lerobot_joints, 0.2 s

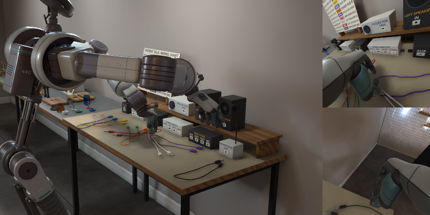R joints 117 79 -112 123 -131 97 -38, 577 -513 1040, 26 0 -97, -1 -100 0, 20, tips 24 30 133, 25 87 135, 9 54 93. L joints 102 26 -120 110 -140 83 -34, 650 37 845, 13 -15 -98, -74 -67 0, 10, tips 24 -37 133, 26 -79 135, 8 -55 93. Torso joints 522. Base. Camera -589 -1731 1571, 57 78 -26, 81 -59 0
{"right_j1.pos": 116.7, "right_j2.pos": 78.6, "right_j3.pos": -112.5, "right_j4.pos": 123.2, "right_j5.pos": -130.7, "right_j6.pos": 96.8, "right_j7.pos": -38.3, "right_grip.pos": 17, "right_thumb_x.pos": 24.0, "right_thumb_y.pos": 29.7, "right_thumb_z.pos": 133.4, "right_index_x.pos": 25.3, "right_index_y.pos": 86.6, "right_index_z.pos": 135.5, "right_middle_x.pos": 8.7, "right_middle_y.pos": 54.2, "right_middle_z.pos": 93.2, "left_j1.pos": 102.1, "left_j2.pos": 25.6, "left_j3.pos": -120.3, "left_j4.pos": 109.6, "left_j5.pos": -140.3, "left_j6.pos": 82.6, "left_j7.pos": -33.7, "left_grip.pos": 8, "left_thumb_x.pos": 24.3, "left_thumb_y.pos": -37.0, "left_thumb_z.pos": 133.5, "left_index_x.pos": 26.0, "left_index_y.pos": -79.2, "left_index_z.pos": 135.4, "left_middle_x.pos": 8.2, "left_middle_y.pos": -54.7, "left_middle_z.pos": 93.0, "t1.pos": 522.0, "forward.pos": 0.0, "left.pos": 0.0, "turn_left.pos": 0.0}

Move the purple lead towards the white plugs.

{"right_j1.pos": 116.7, "right_j2.pos": 78.7, "right_j3.pos": -112.5, "right_j4.pos": 123.2, "right_j5.pos": -130.7, "right_j6.pos": 96.7, "right_j7.pos": -38.3, "right_grip.pos": 17, "right_thumb_x.pos": 24.0, "right_thumb_y.pos": 29.3, "right_thumb_z.pos": 133.3, "right_index_x.pos": 24.7, "right_index_y.pos": 87.2, "right_index_z.pos": 134.9, "right_middle_x.pos": 8.7, "right_middle_y.pos": 54.2, "right_middle_z.pos": 93.3, "left_j1.pos": 101.8, "left_j2.pos": 25.6, "left_j3.pos": -120.4, "left_j4.pos": 109.4, "left_j5.pos": -140.8, "left_j6.pos": 82.3, "left_j7.pos": -33.4, "left_grip.pos": 8, "left_thumb_x.pos": 24.1, "left_thumb_y.pos": -36.9, "left_thumb_z.pos": 133.5, "left_index_x.pos": 25.7, "left_index_y.pos": -79.5, "left_index_z.pos": 135.5, "left_middle_x.pos": 8.1, "left_middle_y.pos": -54.7, "left_middle_z.pos": 93.1, "t1.pos": 522.2, "forward.pos": 0.0, "left.pos": 0.2, "turn_left.pos": 0.0}
